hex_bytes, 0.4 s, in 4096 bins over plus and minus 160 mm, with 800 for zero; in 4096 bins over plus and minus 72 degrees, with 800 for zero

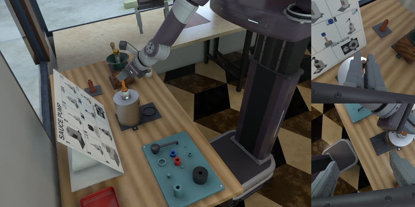R -33 366 867, 9 93 -36, -99 5 -13, 94. L -178 515 777, -70 64 32, 42 0 91, 11. Base. Camera 743, -5 65 76, 100 8 0

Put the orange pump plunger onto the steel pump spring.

800800800800800800000748811875800800800EDA800800800
